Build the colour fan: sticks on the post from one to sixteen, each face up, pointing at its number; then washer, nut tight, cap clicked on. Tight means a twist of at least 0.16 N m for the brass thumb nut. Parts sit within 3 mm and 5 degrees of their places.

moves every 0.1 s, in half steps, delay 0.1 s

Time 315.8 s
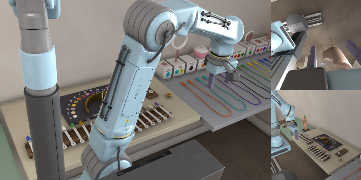C534 R577631460500600499585501553072e515559410

hold
B500496500
B500487500
B500474500
B500462501
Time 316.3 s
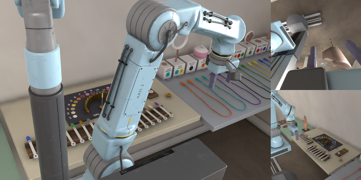C534 R579630462500600500585500553072e517559411

B500452501
B500444501
B500440500
B500441500
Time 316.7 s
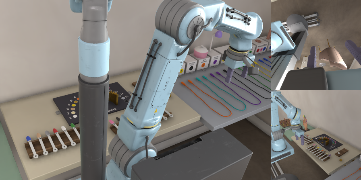C534 R598631474500600499585501553072e534559422

B500443501
B500448501
B500456501
B500467500
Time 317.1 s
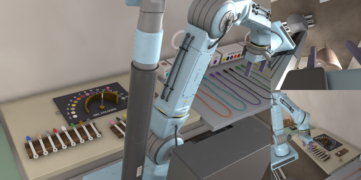C534 R619631487500600499585501553072e555559435

B500478500
B500490500
hold
hold
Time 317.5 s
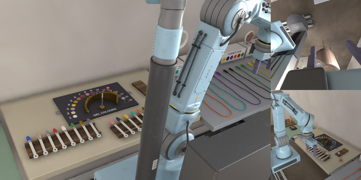C534 R626631491499600499585501553072e564559441

hold
hold
hold
R493500505
R485500513500500500490
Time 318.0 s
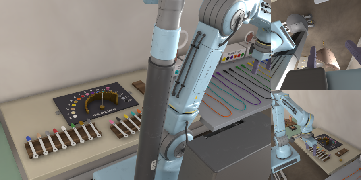C534 R625630491500600499585501553072e564559441

R470500524
R457502536498500500481
R436502547
R420504554498500498488
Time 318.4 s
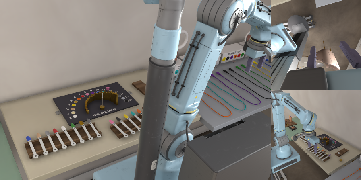C534 R619631496500600499585501553054e562559442

R404506556497500497500
R393510556495500497486
R386514551495500497500
R386514542497500497487
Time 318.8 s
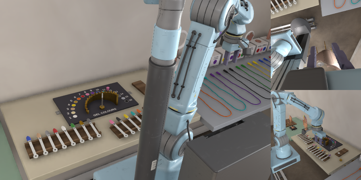C534 R599632508502600496585500553035e556558443

R384516534496498499500
R381520529496498499500
R381524521495500497500
R380524512495500497500
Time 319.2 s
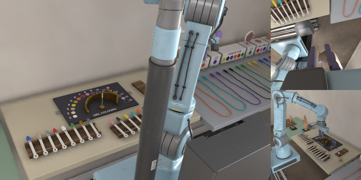C534 R573636516504600493584500554022e551558445

R380528504497500497500
R382530496497500497500
R380532488496500499500
R383532482496500499500
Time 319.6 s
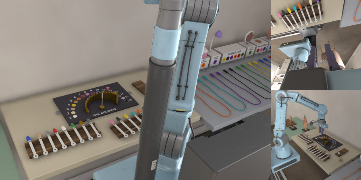C534 R547642518507599489584500554022e547558448

R387536475495500497500
R388538469495500497500e486508528
R390542461496500499500e483508529
R395542454496500499500e477508530
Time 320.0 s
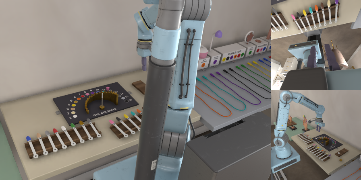C534 R521650513509599486584500554022e543559453

R395546448495498497500
R400546443
R409546439496500499500
R417546439494500499500
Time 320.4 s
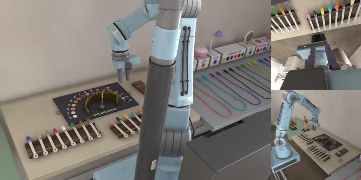C534 R498660502512598483584500555022e537562460

R431542444
R442536448498500500500
R456528458
R468524468498500500500
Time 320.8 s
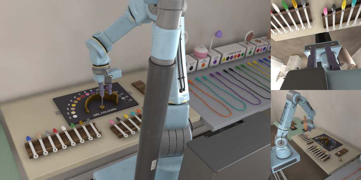C534 R482669489513597480584500555022e528565466

R479516477
R487510487
R495504495
hold
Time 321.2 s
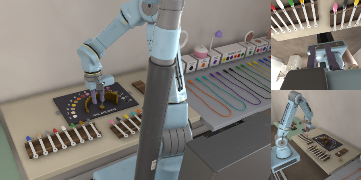C534 R477673483513597480583500555022e524567468

R500500500
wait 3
R495506497
R487514493
R474526486497500497500
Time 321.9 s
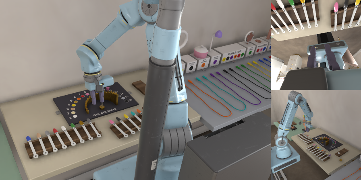C534 R477673483513597480584500555022e524567468

R462536479493500494500e462530541
R447552472491500494500
R438562466489502494500
R434570463490502492500
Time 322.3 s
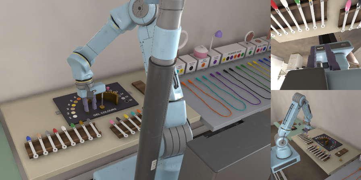C534 R468681479516596475584500555022e515573476

R437574461489500494500
R451572464489500493500
R468564470491500494500
R483556476495500497500
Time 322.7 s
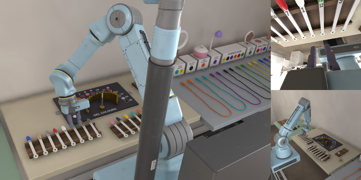C534 R456697471522592467584500554022e498587485

R496546483
R503530488
R503518495
R502508498
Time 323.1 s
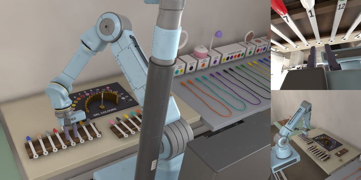C534 R454707466523591465584500555022e491595487

hold
hold
hold
R503502495497500497500
R507506487493500496500
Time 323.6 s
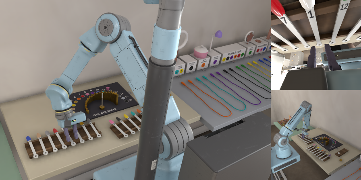C534 R454708466523591465584500554022e490595488

R509510486493500496500
R509512488495500497500e499516514
R504512491
R501512496
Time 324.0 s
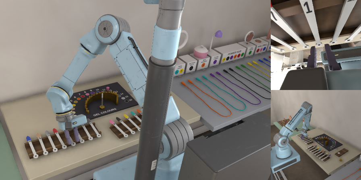C534 R456710463525588461584500554022e490598490

hold
hold
R500500500500500500478
R500500500
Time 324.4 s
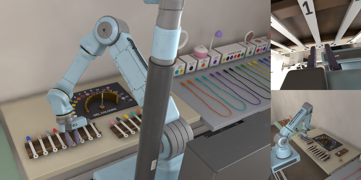C534 R456712463526588461584500554022e489599490

hold
hold
hold
hold
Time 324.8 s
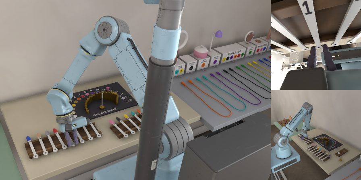C534 R456712463526588461584500554017e489599490

R500488500
R502476502
R507458514500492500500
R513446525500480500500
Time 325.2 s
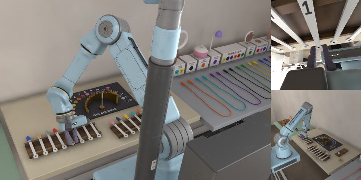C534 R456709463526588461584500554017e490598490

R518440541500466500500
R522444550500456500500
R524448557500450498500
R527450563500446498500
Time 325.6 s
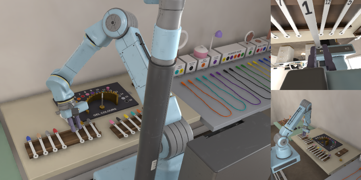C534 R459697471534588468569500572017e497590487

R528460570500446500500
R529472574500446500500
R532484579500446498500
R531492583500444498500
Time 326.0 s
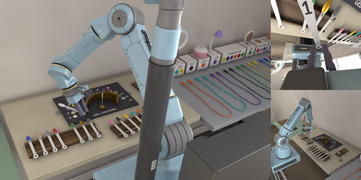C534 R465688486544588483535500594017e501586485

R531498583500446500500e522498511
R529500580502446500500e524498511
R529500580502446500500
R529500582500446500500
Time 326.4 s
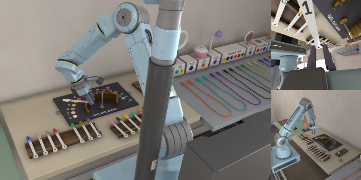C534 R472687504547588502494500600017e506585487

R528500578500450500500
R525500571502452500500
R521502562502462500500
R519504553500470500500
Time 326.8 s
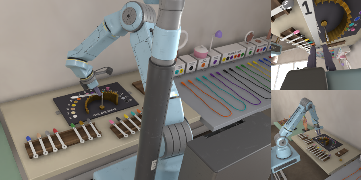C534 R478687521543588520457500590017e511584489

R514508538500482500500
R506510518
R503514507
R502516502
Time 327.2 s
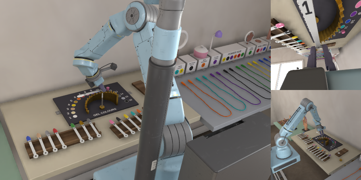C534 R481689529539588526444500583017e513585491

R500512500
hold
R500502500
hold
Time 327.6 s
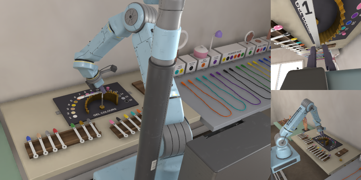C534 R482691530539588526444500583017e513586492

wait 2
R500504498
R502510498
R502514498
R500514500
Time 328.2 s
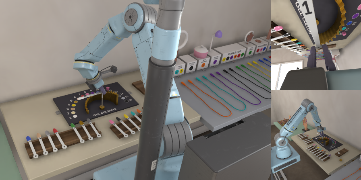C534 R482692529539588526444500583017e512587493

R500516500
R500520500
R500522500e499514514
R498518500
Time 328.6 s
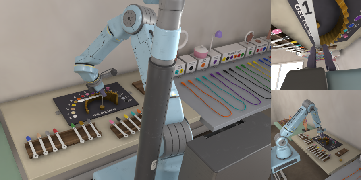C534 R482696529539588526444500583017e511589494

R500514500
R500510500
hold
hold
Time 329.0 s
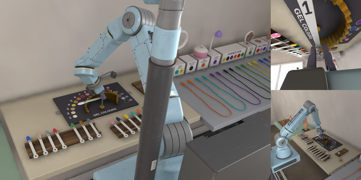C534 R482699529539588526444500583017e511591496

hold
hold
R500506500
R500514500
R500522500
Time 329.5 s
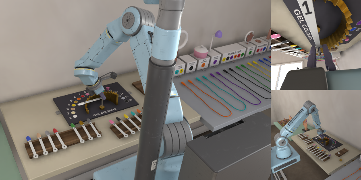C534 R482700529539588526444500583017e511592497

R500528500
R500532500
R500532500
R500530500
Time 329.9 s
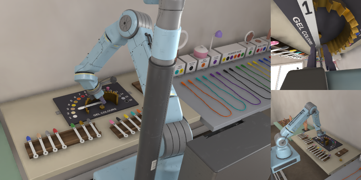C534 R482706529539588526444500583017e509595499

R500526500
R500518500
R500512500
hold
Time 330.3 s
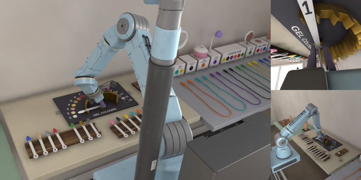C534 R482711529539588526444500583017e507599501

hold
hold
R500500500
R500500500500500500510
R500500500500500500505
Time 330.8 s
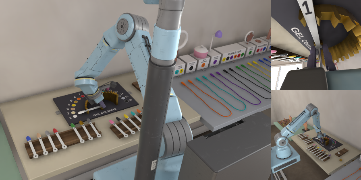C534 R482712529539588526444500583017e506599501

hold
hold
hold
R500498498
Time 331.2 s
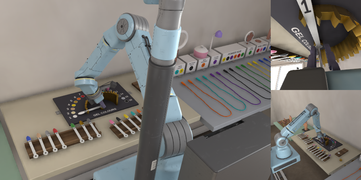C534 R482712529539588526444500583022e506599501

R500492498
R500482498
R500470500
R500446500e522466482
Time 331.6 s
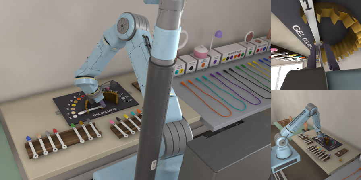C534 R482710529539588526444500583022e507598500

R504422499
R528414496500508500500
R549420492500516500500
R567454492500532502500
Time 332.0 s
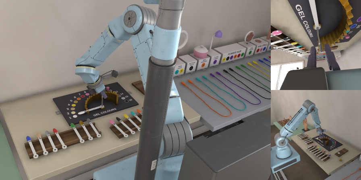C534 R484695529540588525446500584022e513588494

R578486489500546502500
R583500488500552502500
R583500488500554502500
R583504488500556502500e548496506
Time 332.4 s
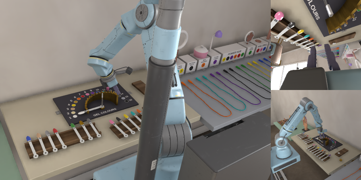C534 R500689526544589513474499597022e523581491

R581510487500554502500e549498509
R581514487502554502500e547500508
R578518489502554502500
R576526490500552502500
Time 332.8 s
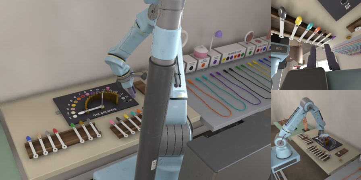C534 R518690523544590494515499599022e534580492

R572530489500552502500
R572532487500552502500
R570532489500552502500
R562532489500548502500
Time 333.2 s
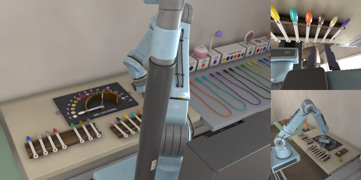C534 R534697521537590478553499585022e543583495

R553532491500540500500
R545532490500530500500
R537532490502518500500e534518514
R525528489502508500500e524516511
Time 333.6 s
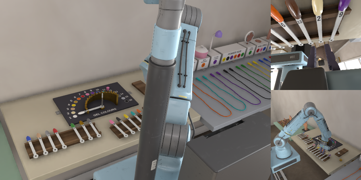C534 R546704518528590468577500564022e552586498

R512520492e508510508
Re501506504
hold
R500500500
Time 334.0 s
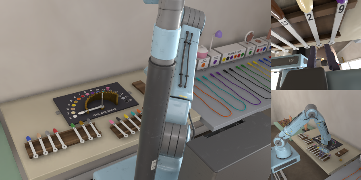C534 R550708517526591467579499562022e555589500

hold
R500500500498500500500
R506504493496500499500
R509508486495498497500
R510510482495498497500
